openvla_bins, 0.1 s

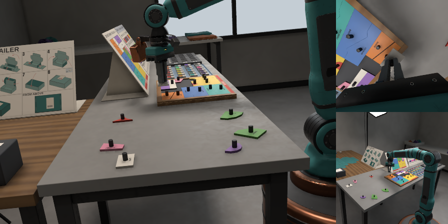R -20 -121 1219, 9 95 29, -58 29 -77, 11. Camera 331, -9 -95 -30

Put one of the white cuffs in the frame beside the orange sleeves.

136 123 144 129 129 128 0
